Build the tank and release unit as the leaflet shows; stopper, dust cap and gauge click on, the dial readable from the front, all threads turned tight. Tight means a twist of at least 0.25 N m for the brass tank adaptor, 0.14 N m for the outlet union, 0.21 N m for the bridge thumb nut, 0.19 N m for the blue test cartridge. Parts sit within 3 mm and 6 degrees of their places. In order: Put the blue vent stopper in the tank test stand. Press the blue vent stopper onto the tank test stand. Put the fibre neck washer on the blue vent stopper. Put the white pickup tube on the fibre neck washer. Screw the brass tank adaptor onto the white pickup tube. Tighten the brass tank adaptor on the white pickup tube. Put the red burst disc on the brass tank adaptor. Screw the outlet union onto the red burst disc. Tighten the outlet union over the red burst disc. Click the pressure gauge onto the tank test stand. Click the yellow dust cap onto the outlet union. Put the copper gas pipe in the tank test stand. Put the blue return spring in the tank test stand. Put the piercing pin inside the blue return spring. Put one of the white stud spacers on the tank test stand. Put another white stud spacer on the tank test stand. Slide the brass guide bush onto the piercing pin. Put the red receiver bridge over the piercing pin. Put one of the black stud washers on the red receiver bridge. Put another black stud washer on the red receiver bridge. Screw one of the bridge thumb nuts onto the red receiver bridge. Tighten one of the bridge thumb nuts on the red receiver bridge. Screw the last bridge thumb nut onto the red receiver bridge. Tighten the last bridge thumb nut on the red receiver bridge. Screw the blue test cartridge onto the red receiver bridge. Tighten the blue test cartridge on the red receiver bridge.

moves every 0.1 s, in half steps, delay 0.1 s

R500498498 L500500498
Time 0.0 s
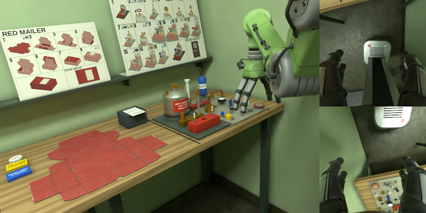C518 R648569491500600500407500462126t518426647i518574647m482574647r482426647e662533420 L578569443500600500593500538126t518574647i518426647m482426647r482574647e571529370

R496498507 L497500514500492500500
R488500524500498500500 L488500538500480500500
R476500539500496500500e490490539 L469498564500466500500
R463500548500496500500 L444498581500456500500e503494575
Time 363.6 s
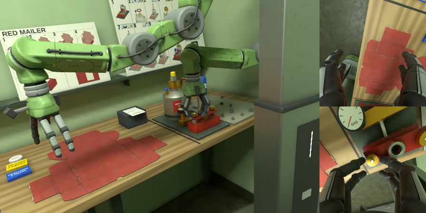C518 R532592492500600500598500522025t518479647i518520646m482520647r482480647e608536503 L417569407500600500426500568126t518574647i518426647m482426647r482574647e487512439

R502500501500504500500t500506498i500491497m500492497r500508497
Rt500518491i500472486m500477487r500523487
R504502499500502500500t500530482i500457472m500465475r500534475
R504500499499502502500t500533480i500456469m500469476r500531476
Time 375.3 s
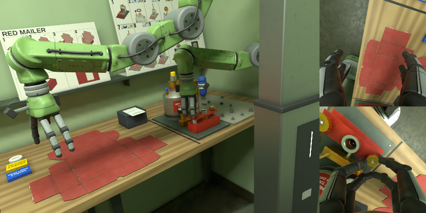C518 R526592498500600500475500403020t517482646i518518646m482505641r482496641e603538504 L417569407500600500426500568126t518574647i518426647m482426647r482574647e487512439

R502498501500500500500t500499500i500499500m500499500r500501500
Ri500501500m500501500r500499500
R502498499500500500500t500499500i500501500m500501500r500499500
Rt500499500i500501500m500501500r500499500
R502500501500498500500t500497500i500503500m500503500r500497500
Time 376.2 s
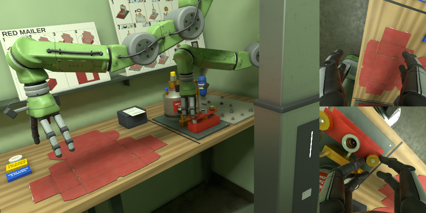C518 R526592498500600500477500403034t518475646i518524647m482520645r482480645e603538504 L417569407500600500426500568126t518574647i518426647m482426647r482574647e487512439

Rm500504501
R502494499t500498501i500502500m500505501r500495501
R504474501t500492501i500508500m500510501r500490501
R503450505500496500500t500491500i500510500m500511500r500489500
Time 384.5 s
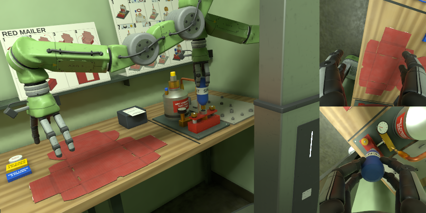C518 R542561504500600500501500600028t519479645i518523646m482523646r482476646e617517506 L417569407500600500426500568126t518574647i518426647m482426647r482574647e487513439

Ri501472487m501472488r501530487
R504498501i501472488m501472489r501529488
R504502501t499516494i501472489m501473489r501529488
R504506501i501473489m501474489r501528488
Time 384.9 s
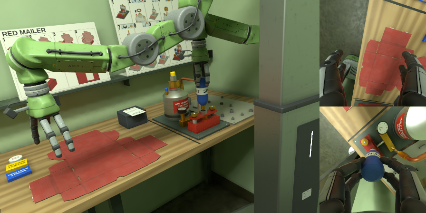C518 R542561504500600500501500600028t519479646i518523646m482523646r482476646e617517506 L417569407500600500426500568126t518574647i518426647m482426647r482574647e487513439

R502508499i502473489m502474489r502528488
R502510499i502474489m502474490r502527489
R502510499t499515494i502474489m502474490r502527489
R502508501i502474489m502474490r502527489
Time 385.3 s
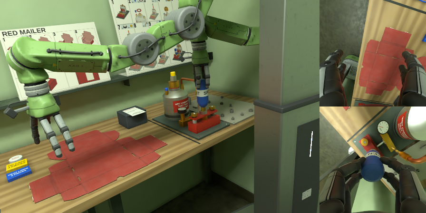C518 R542564504500600500501500600028t519479646i518523646m482523646r482476646e617519506 L417569407500600500426500568126t518574647i518426647m482426647r482574647e487513439

Ri502474489m502474489r502527488
R504496499i502473489m502473489r502528488
Rt499516494i502473489m502474489r502528488
Ri502473489m502474489r502528488
Ri502473489m502473489r502528489
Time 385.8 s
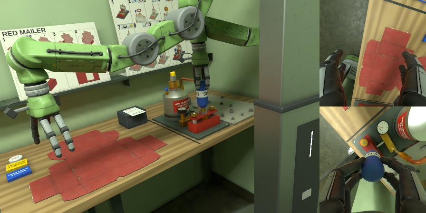C518 R542564505500600500501500600028t519479646i518523646m482523646r482476646e617519506 L417569407500600500426500568126t518574647i518426647m482426647r482574647e487513439

Ri502473489m502473489r502528488
Ri502473489m502473489r502528488
Ri502473489m502474489r502528489
R505498497500532500500i502473489m502474489r502527489
R505498497500576500500t499515494i502473489m502474489r502527489
R505498497500606500500i502473489m502474489r502528488
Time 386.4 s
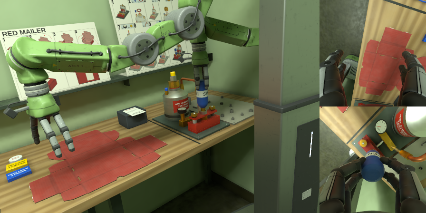C518 R542564505500600500524500597028t519479646i518523646m482523646r482476646e617520506 L417569407500600500426500568126t518574647i518426647m482426647r482574647e487513439

R503498497500616500500i502473489m502473489r502528488
R503498497500618500500t499516494i502473489m502473489r502528488
R503498497500616500500i502473489m502473489r502528488e492510500
R503498497500616500500i502473489m502473489r502528488
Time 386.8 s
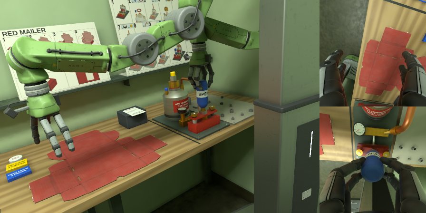C518 R542564505500600500587500549028t519479646i518523646m482523646r482476646e616524506 L417569407500600500426500568126t518574647i518426647m482426647r482574647e487513439

R502498499500616500500i502473489m502473489r502528488
R502498499500616500500i502473489m502473489r502528488
R502498499500618500500i502473489m502473489r502528489
R502498499500616500500i502473489m502473489r502528489
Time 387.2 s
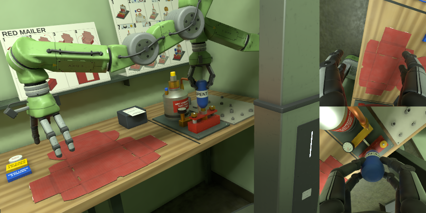C518 R542564505500600500595500469028t519479646i518523646m482523646r482476646e615527506 L417569407500600500426500568126t518574647i518426647m482426647r482574647e487512439

R502498499500616500500i502473489m502474489r502528488
R502498499500614500500i502474489m502474489r502528488
R502498499500614500500t499515494i502474489m502474489r502528488
R502498501500616500500i502474489m502474489r502528488
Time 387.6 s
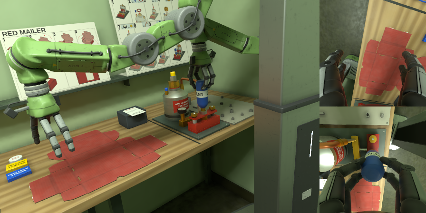C518 R542564505500600500543500410028t518479646i518523646m482523646r482476646e614530506 L417569407500600500426500568126t518574647i518426647m482426647r482574647e487512439

R502498501498616499500i502473489m502473489r502528488
R502498501498616499500t499516494i502473489m502473489r502528488
R502498501500614500500i502473489m502473489r502528488
R502498501500614500500i502473489m502473489r502528488
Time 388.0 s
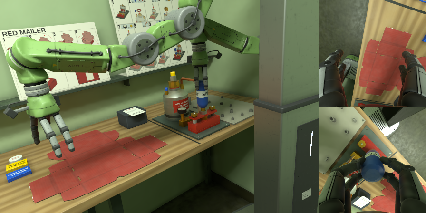C518 R542564505500600500463500407028t518479646i518523646m482523646r482476646e614530506 L417569407500600500426500568126t518574647i518426647m482426647r482574647e487512439

R504498501500616500500i502473489m502473489r502528488
R504498501500616500500i502473489m502473489r502528488
R504498499500616500500i502473489m502473489r502528488
R504498499499616502500i502473489m502473489r502528488
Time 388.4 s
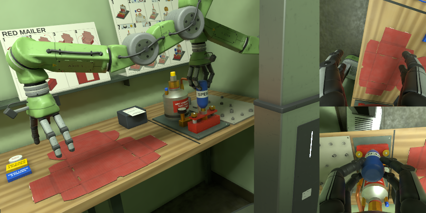C518 R542564505500600500407500464028t518479646i518523646m482523646r482476646e614530506 L417569407500600500426500568126t518574647i518426647m482426647r482574647e487512439

R504498499499614502500t499515494i503474489m502473489r502528488
R504498499500614500500i503474489m503473489r503528488
R504498499500616500500i503473489m503473489r503528488
R504498499500616500500t499516494i503473489m503473489r503528488
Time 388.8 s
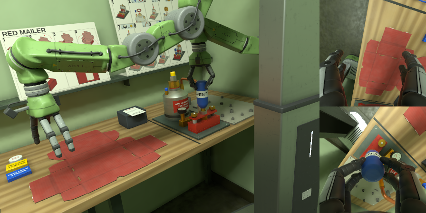C518 R542564505500600500410500543028t518479646i518523646m482523646r482476646e614530506 L417569407500600500426500568126t518574647i518426647m482426647r482574647e487513439

R504498499499614502500i503473489m503473488r503528488
R504498499499582502500i503473489m503473488r503528488
R504496499500540500500i503473489m503473489r503528488
Ri503473489m503473489r503528488
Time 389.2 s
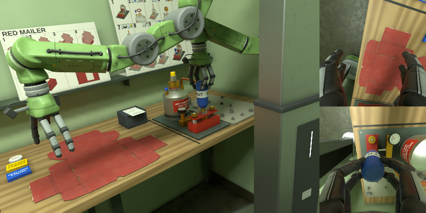C518 R542564505500600500448500585028t518479646i518523646m482523646r482476646e614530506 L417569407500600500426500568126t518574647i518426647m482426647r482574647e487513439

Ri503473489m503473489r503528488
R504500499t499514495i502476491m502476490r502525490
Rt500506498i501489497m501488497r501512497
R504500499500496500500t500499500i500500501m500500501r500500501
Rt500499500i500501500m500501500r500499500
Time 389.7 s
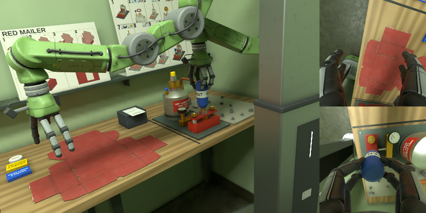C518 R542564505500600500448500585031t519478646i518524647m482524646r482475647e614530506 L417569407500600500426500568126t518574647i518426647m482426647r482574647e487512439

R504500499500496500500t500498500i500501500m500501500r500499500
R504500499500496500500t500498500i500501499m500501499r500498499
R502500499500494500500t500496500i500503499m500503499r500496499
R502500499500464500500t500493501i500505500m500506500r500494500
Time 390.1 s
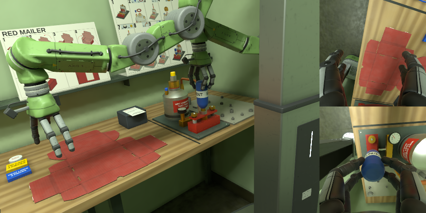C518 R542564504500600500445500583037t519475646i518527646m482527646r482473646e614530506 L417569407500600500426500568126t518574647i518426647m482426647r482574647e487512439

R502500501500422500500i500505500m500507500r500496500
R502500501500392500500m500503501r500498501
R502498501500384500500i500501500
R502498499500384500500
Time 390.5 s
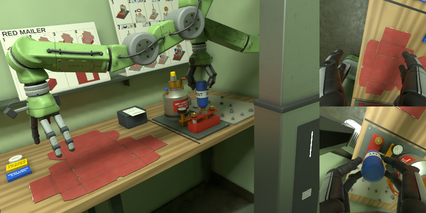C518 R542564505500600500405500532047t519469647i518532646m482532647r482469647e615527506 L417569407500600500426500568126t518574647i518426647m482426647r482574647e487512439

R502500499500384500500
R502500501500384500500t500499500
R502498501500384500500
R504498501500384500500
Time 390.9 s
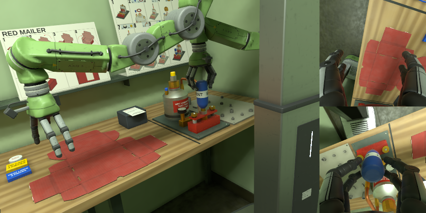C518 R542564504500600500412500452047t519469647i518532646m482532647r482469647e616523506 L417569407500600500426500568126t518574647i518426647m482426647r482574647e487512439

R502500499500384500500
R502500501500384500500
R502498501500382500500
R504498501500382500500
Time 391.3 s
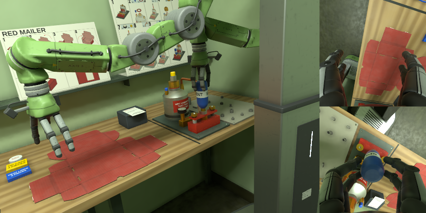C518 R542564504500600500476500403047t519468647i518532646m482532647r482469647e617520506 L417569407500600500426500568126t518574647i518426647m482426647r482574647e487512439

R502500501500384500500
R502500501500384500500
R502498499500384500500e498496499
R504498499500384500500
